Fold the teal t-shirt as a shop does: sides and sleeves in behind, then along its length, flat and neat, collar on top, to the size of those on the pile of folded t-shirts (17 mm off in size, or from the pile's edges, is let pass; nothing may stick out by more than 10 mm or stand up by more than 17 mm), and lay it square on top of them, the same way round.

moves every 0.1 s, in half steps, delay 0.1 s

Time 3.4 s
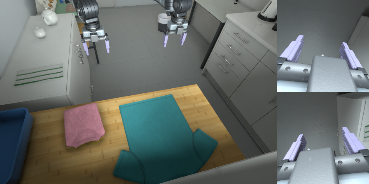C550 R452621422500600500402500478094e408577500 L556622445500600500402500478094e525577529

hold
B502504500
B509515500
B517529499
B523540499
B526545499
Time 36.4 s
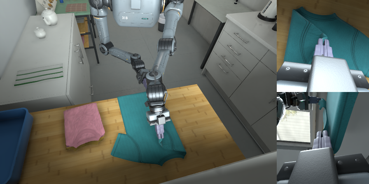C550 R523673404526500403474596493003e445677516 L530667325515582444403500474003e546624442

L500500500
hold
hold
hold
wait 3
R500504500501500494500 L502504500
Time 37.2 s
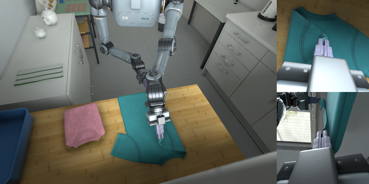C550 R523673404526500403474596493003e445677516 L530667325515582444403500474003e546624442

R500506500504500487500 L504508499
R502508500505500483500 L504510501
R502510502505500481500 L504512501
R502512502505500481500 L504512501
R500512500507500481500 L504512501
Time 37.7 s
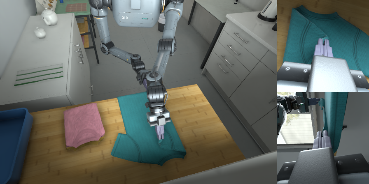C550 R523674404526500403486599496003e447677518 L531669325515582444403500474003e546625442

R500510500505500483500 L504510501
R502508500503500485500 L504510501
hold
hold
hold
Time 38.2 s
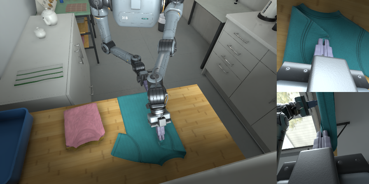C550 R523677404526500403500600500003e449677520 L532672325515582444403500474003e547626443

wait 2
R500500500500500500521 L500500500500500500540
L500500500500500500540
L500500500500500500540
L500500500500500500540
L500500500500500500531
hold
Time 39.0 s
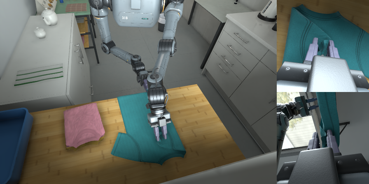C550 R523677404526500403500600500024e449677520 L532672325515582444403500474033e547626443

hold
hold
hold
hold
hold
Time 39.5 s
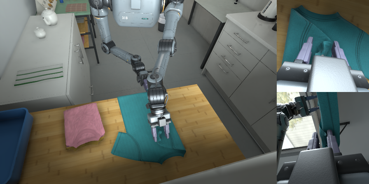C550 R523677404526500403500600500024e449677520 L532672325515582444403500474050e547626443

L498500498
R500500500 L496500499
R499500504 L496498499
R497500509 L496498499
R496500513 L492498499
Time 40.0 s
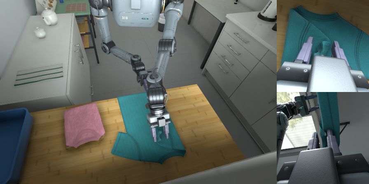C550 R523677404526500403500600500024e448677520 L531672325515582444403500474050e546626442

R497498515e489502506 L489496498
R495498519 L486486499
R494498521 L482476501
R492498526 L481470506
R493500528 L483468507
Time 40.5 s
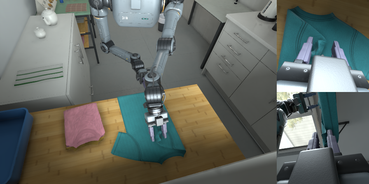C550 R522676409526500403500600500024e446678523 L528669325515582444403500475050e545623442

R494500523 L483468505
R495500517 L485470505
R496498513 L489474504
R498498511 L491478504
R499500508 L492486501
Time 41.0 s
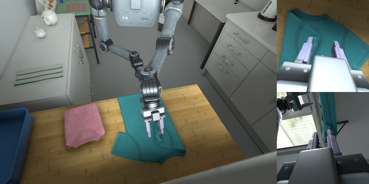C550 R520676415526500403500600500024e443678528 L524660326515582444403500474050e543623442

hold
L500500500
hold
hold
hold
L507500503500500500495
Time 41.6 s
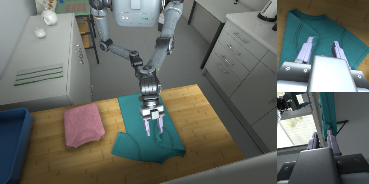C550 R520676416526500403500600500024e443678529 L523659327515582444403500474050e543622442

L516502507500500500487
R500500500 L522504510
L524506512500498500476
L525508514
L529512515500500500476
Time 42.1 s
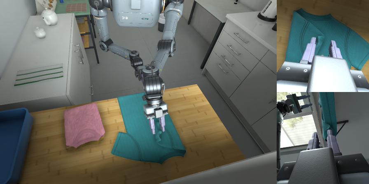C550 R520676416526500403500600500024e443678529 L528659329515582444403500474028e546627443

L533516516
L537518516500500500495
L537522514
L537524514500500500495
L528528511
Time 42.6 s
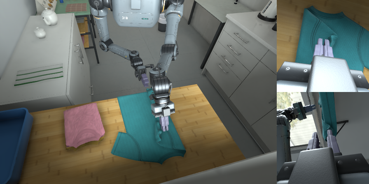C550 R520676416526500403500600500024e443678529 L537664333515582444403500474000e553637447

L519530507
L509526503
L502524500
L498522500
L498518500
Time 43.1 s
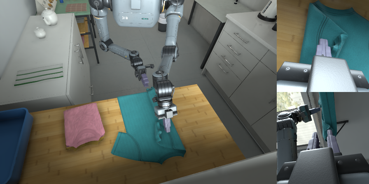C550 R520676416526500403500600500024e443678529 L541672334515582444403500474000e555642450

L491512497
L487506496
L483502495
L483502495
L483502497
